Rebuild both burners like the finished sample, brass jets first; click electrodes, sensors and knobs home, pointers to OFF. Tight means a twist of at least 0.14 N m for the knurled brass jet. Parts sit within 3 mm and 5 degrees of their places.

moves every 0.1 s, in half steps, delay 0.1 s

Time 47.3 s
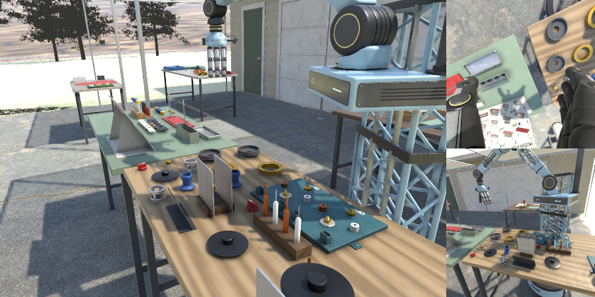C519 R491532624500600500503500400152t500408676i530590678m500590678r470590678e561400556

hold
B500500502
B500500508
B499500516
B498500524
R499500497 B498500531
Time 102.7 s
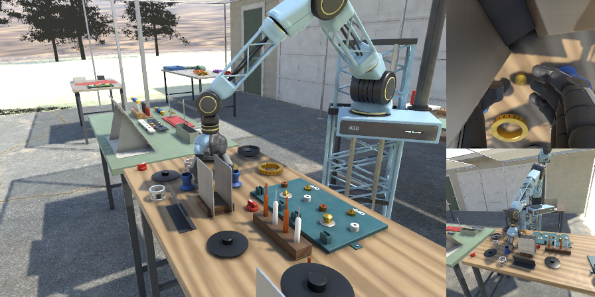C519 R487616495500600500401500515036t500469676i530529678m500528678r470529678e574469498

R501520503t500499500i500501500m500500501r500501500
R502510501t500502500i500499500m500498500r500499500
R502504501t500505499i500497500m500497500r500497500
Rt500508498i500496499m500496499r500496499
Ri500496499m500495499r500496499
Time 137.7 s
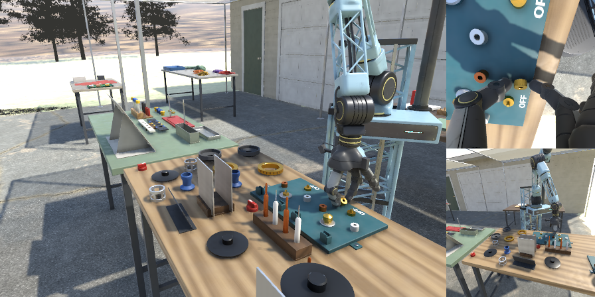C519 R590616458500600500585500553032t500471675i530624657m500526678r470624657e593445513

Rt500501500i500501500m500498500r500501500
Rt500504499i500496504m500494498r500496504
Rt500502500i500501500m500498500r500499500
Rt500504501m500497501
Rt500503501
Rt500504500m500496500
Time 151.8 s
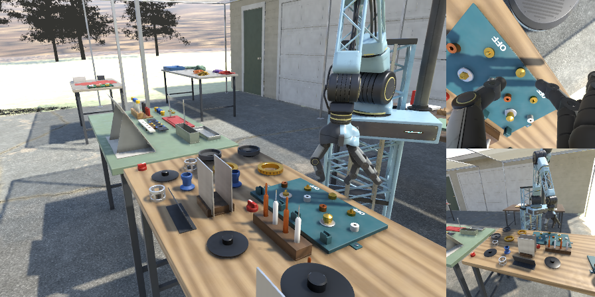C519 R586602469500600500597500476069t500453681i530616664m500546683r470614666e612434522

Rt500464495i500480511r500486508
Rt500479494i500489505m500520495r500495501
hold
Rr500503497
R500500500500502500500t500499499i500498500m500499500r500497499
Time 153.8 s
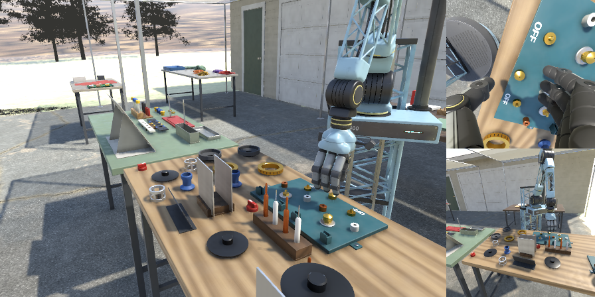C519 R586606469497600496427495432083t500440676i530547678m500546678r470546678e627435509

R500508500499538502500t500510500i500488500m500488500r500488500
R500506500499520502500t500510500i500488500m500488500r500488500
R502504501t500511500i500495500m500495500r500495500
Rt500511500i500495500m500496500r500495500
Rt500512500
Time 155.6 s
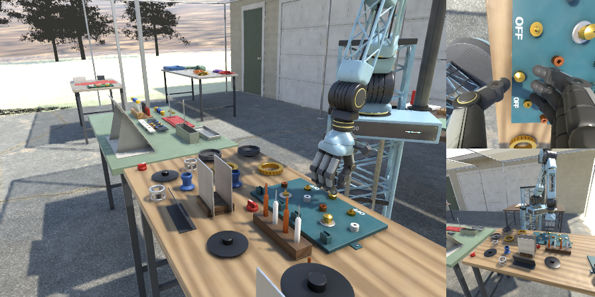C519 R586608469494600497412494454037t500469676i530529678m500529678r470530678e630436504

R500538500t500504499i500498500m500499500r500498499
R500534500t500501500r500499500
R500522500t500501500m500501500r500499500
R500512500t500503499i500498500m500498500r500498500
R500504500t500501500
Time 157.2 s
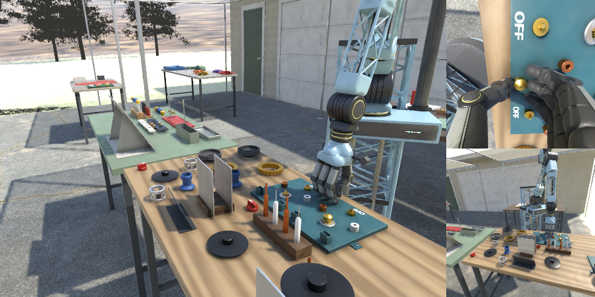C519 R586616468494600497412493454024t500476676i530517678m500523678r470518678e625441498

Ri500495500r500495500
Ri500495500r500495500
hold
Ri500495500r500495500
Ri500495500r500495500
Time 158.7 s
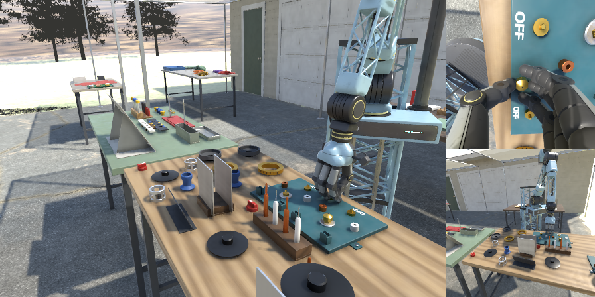C519 R586616468494600497412494454020t500480675i530506677m500524678r470506677e625441498

R499470502500496500500
R495454502500486500500i500499500m500492498r500499500
R489450502500472500500
R478466500500450500500
R473486503500432500500m500491498
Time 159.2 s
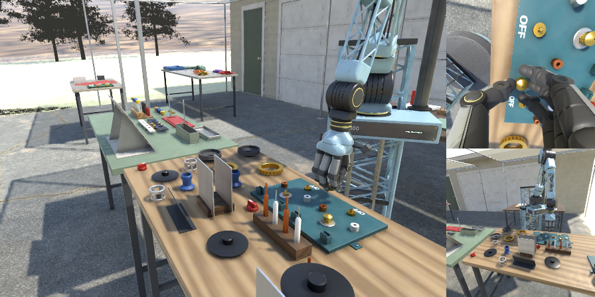C519 R584607469495600495420493440020t500480675i530505677m500524679r470506677e628436506

R469498503501424498500
R469498503500424500500
R469500503500424500500
R471500504500422500500
R469500503500420500500
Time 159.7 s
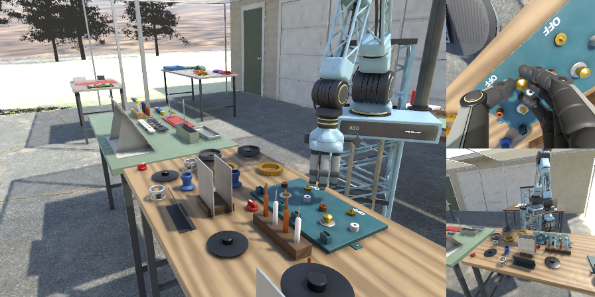C519 R576606470499600494479494402020t500480675i530505677m500524679r470505676e616435514

R467500503500416500500e453508523
R467500503500412500500e451510522
R465500502498410499500e450512526
R463500503498408499500e447514527
R463500503500404500500
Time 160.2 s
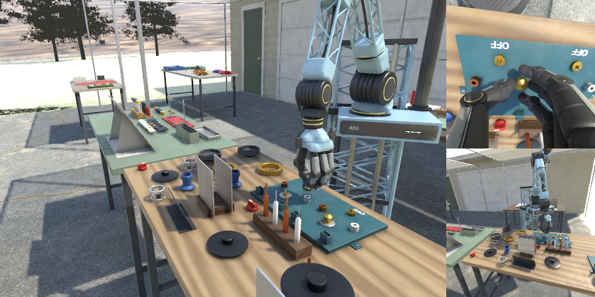C519 R567606471504600495557493418020t500480675i530505677m500523679r470505676e603438521

R463498503500402500500
R463500503500402500500
R460500504500400500500
R461500502500400500500
R461500502500402500500
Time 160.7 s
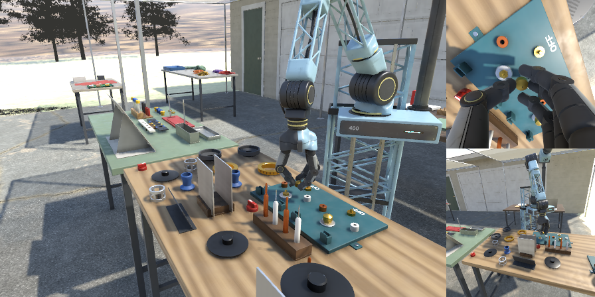C519 R557606472506600500600494498020t500480675i530505677m500523679r470505676e588442528

R465500502500408500500
R471500502498420499500
R478500502497440501500
R486502503499462502500
R496506500500480500500
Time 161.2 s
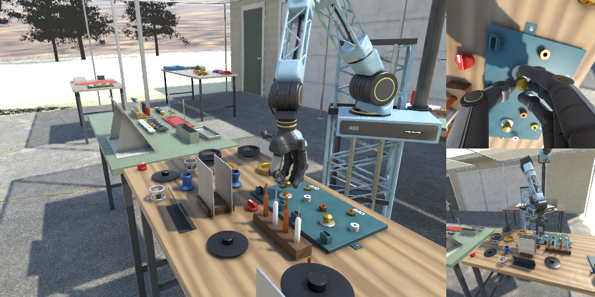C519 R549606473505600503576494565020t500480675i530505677m500523679r470505676e578447535

R498514499
R498514499
R500506500i500499500m500491497
R502500501501500503500
hold
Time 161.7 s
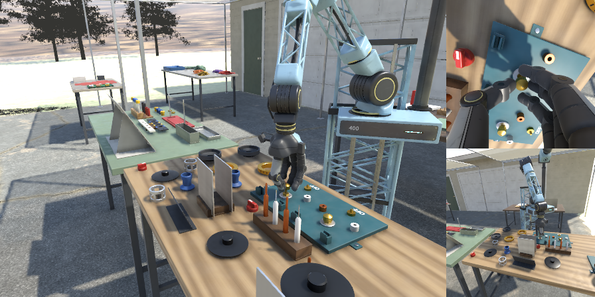C519 R548609473504600504573494569020t500480675i530504677m500523679r470505676e576449535

R500500500500500500500
R500500500501500498500
R499502502
R500506500503500499500
R500508500503500497500
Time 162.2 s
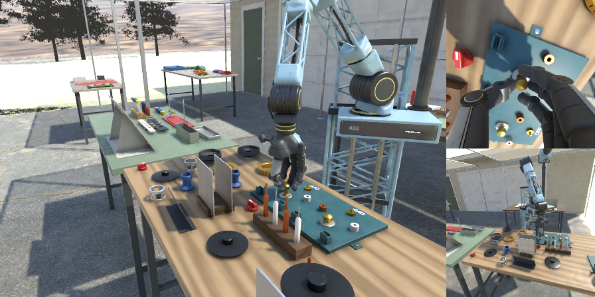C519 R548609473505600505572493569020t500480675i530504677m500523679r470505676e576449535

R500508500
R500508500
R502508501
R500508500
R500508500
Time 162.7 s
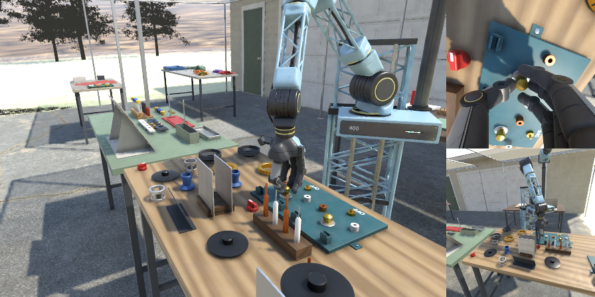C519 R548611473506600506572492569020t500480675i530504677m500523679r470505676e574451533

R500508500
R500498500
hold
hold
hold
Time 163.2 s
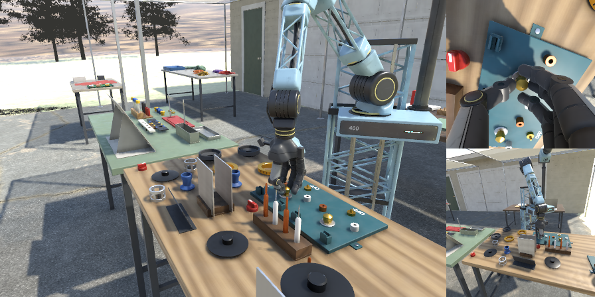C519 R548612473506600506572492569020t500480675i530504677m500523679r470505676e573452533

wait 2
R500500500500522500500
R499500502500550500500t500507498i500499499m500489496r500498499
R499500504500580500500t500508498i500498499m500488496r500497499
R499500504500602500500
R499500504500612500500
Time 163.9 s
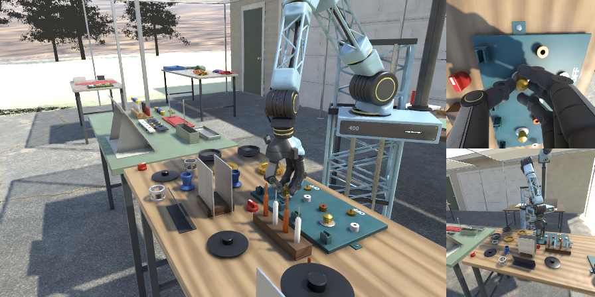C519 R548612473508600502598492520019t500480676i530503676m500523678r470503676e577450531

R500500504500614500500t500508497
R502500505500614500500i500499500
R502500505500614500500
R503500503500612500500
R504500501500608500500
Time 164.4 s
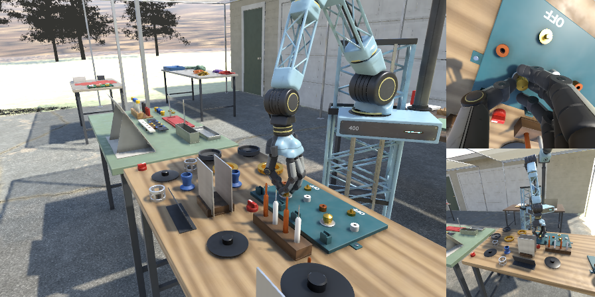C519 R548612474506600494571491431019t500481675i530502676m500523678r470503675e584446526

R504500501500606500500
R504500501500604500500
R504500500500602500500
R504500500500600500500
R504500500500596500500e555498446
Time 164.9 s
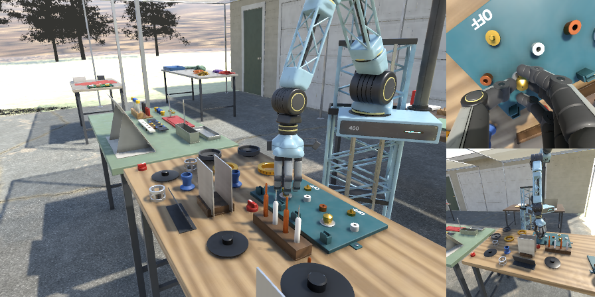C519 R549612474498600491481490402019t500481675i530501676m500523678r470503675e594443517

R503500499502594501500
R503500497502594501500
R501500496501590503500
R501500498501586503500
R501500498500588500500
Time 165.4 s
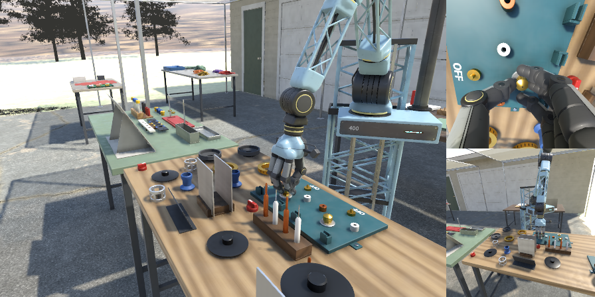C519 R550612474492600495413491452019t500481675i530501676m500523678r470503675e608444502

R499500497500592500500m500487496
R499500497502594501500
R499500497501594503500
R499500497501594503500
R499500497500594500500
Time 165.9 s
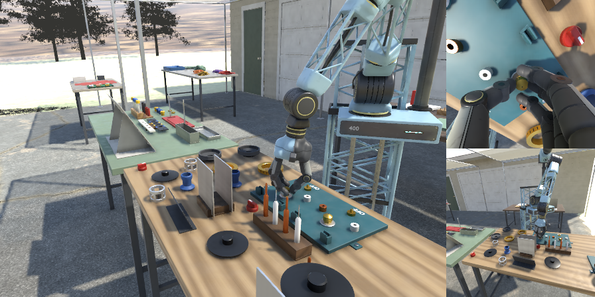C519 R550612473491600503407491536019t500480675i530501676m500523678r470503675e622450486

R497500497500596500500
R496500499502596501500
R496500499502594501500
R496500500499594502500
R496500500499596502500
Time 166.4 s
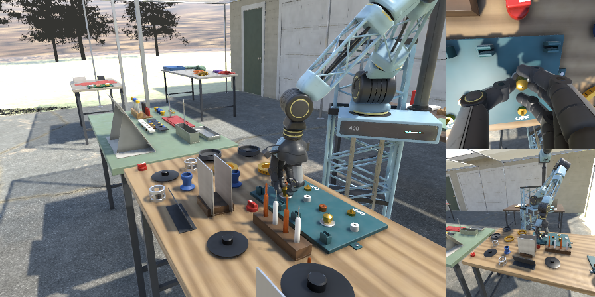C519 R549612472498600509479491597019t500480676i530501676m500523678r470503675e634463469

R496500500500598500500
R497500503500598500500
R497500503500598500500e510546463
R497500503500598500500
R497500503500600500500
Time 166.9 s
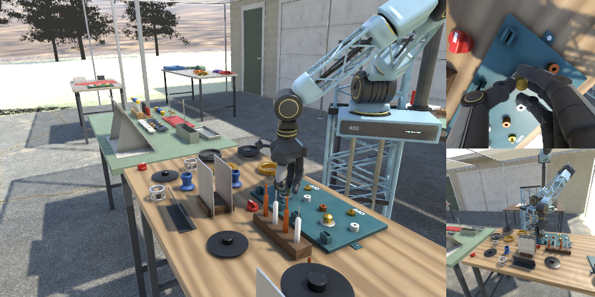C519 R549612473505600507558491581019t500480676i530501676m500523679r470503675e637472460

R496500505500600500500t500507498m500489496
R498500506501586498500t500503499m500495498e501532479
R499500504500564500500t500499500m500500501
R499500502500520500500i500501500m500501500r500501500
R501500503500472500500t500499500i500502500r500502500
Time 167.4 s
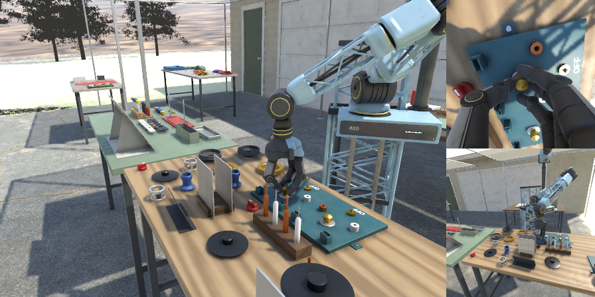C519 R548612473509600502598491520022t500479676i530501676m500524679r470503675e638481454

R502502501500436500500t500499500m500500499
R502500501500414500500t500497499i500503500m500502499r500503500e497472518
R502500501500406500500t500493500i500508501m500506500r500509501
R501500498497404501500t500489500i500517502m500508500r500517502
R500500500497404501500t500491500i500520502m500506500r500519502e493462529
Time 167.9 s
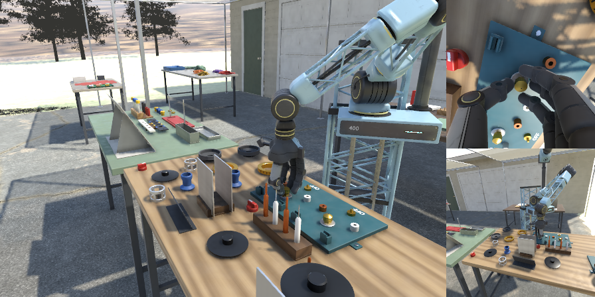C519 R548613473505600507563492577030t500474676i530507676m500528679r470509676e636475458

R502498501500404500500t500496500i500516501m500502499
R503500499500404500500t500501500i500509501m500499500r500508501
R502500501498406499500t500503500m500497500
R501500503498406499500m500497500
R502500501498404499500m500497500
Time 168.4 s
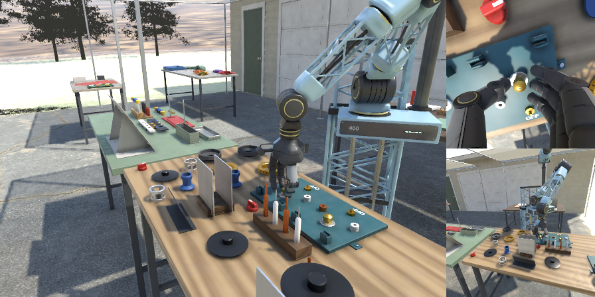C519 R548613474499600507478493597037t500470676i530526678m500530678r470526678e632464468

R500498500498404499500m500497500
R499498502498406499500
R502500501498406499500e463466548
R502500501499404497500
R500500500501404498500
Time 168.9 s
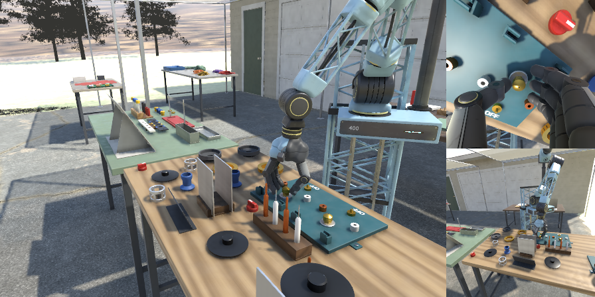C519 R549613473494600502410494543032t500471676i530526678m500527678r470526678e623453482

R499500502501404498500
R502500501499404497500
R500500500499402497500
R497500501501400498500
R500500500501398498500
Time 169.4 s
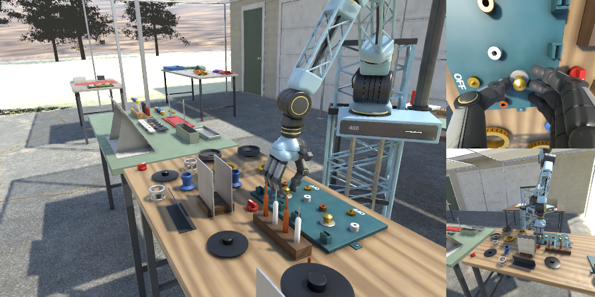C519 R548613474496600498412495454032t500471676i530526678m500527678r470526678e611447496

R500498500501396498500
R500498500501396498500
R500500500501396498500e465498536
R500502500501394498500
R500500500503392499500
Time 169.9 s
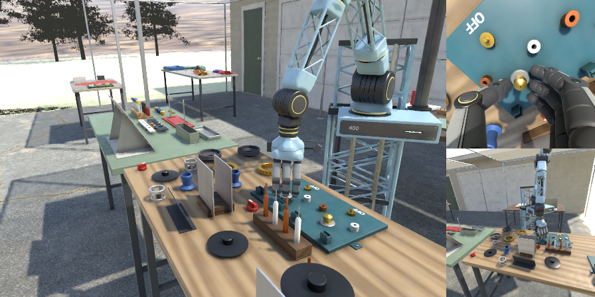C519 R549613473499600497490497401032t500471676i530526678m500527678r470526678e600445507

R500500500502390501500
R503500499500390500500
R502500501500390500500
R500500500502390501500
R500500500502392501500
